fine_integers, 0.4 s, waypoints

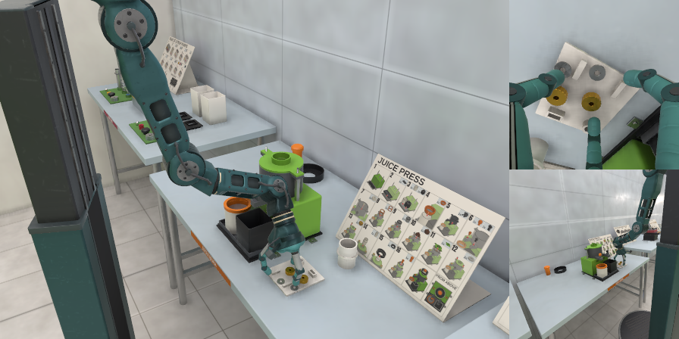R 409 10 35, 0 1 -100, -37 93 1, 80, tips 0 -49 153, 42 24 152, -42 24 152. Base. Camera 221 -926 860, 10 88 -46, 99 -13 -2
40899,1012,3520,5942,-30832,-102,8048,0,-4892,15295,4185,2416,15196,-4189,2419,15218,0,0,0

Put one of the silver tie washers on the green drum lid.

41515,-975,4818,7867,-30396,-101,5365,0,-3357,13858,2867,1662,13856,-2865,1660,13879,-7,0,2
